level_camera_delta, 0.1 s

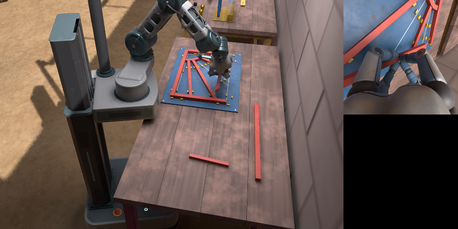R 242 893 1341, 17 81 56, 85 -41 34, 12, tips 0 -21 155, 9 0 151, 0 9 151, -17 0 155. Base. Camera 980, 0 66 75, 100 0 0

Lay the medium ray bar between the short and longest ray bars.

R497502520500481499488t501517491i486500491m500486491r523495486 B500500500
